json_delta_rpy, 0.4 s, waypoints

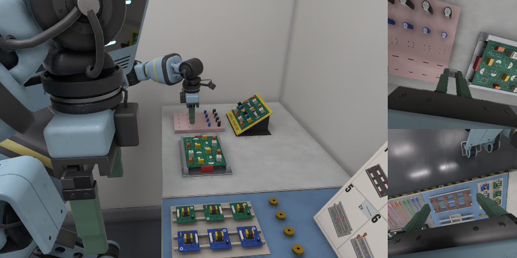R 317 -385 347, 0 0 -100, 0 100 0, 110. L 486 387 72, 1 0 -100, 0 -100 0, 18. Base. Camera 392 -643 570, 9 88 -47, 100 -10 1

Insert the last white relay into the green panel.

{"right": {"position": {"x": 0.1, "y": -0.2, "z": -0.2}}, "left": {"position": {"x": -18.8, "y": -92.9, "z": -10.5}, "rotation": {"roll": -0.4, "pitch": 0.2, "yaw": 0.2}, "grip": 0.09}, "base": {"forward": -0.1, "left": -0.1, "turn_left": 0.0}}
